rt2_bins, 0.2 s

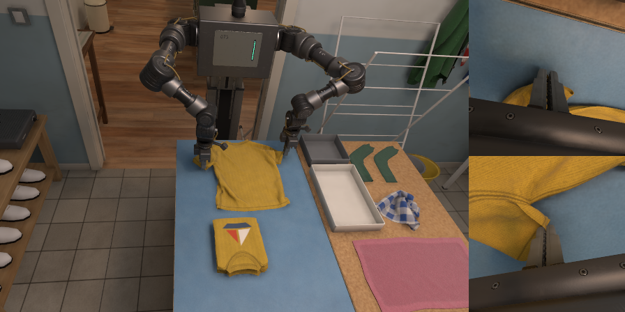R 499 -152 847, 0 0 -100, 100 0 0, 2. L 419 248 853, 0 0 -100, 100 0 0, 4. Base. Camera 1522 -244 1889, -71 16 -68, 11 99 11

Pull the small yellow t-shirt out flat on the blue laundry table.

0 127 126 127 128 128 128 252 129 130 127 128 128 128 250 128 128 128
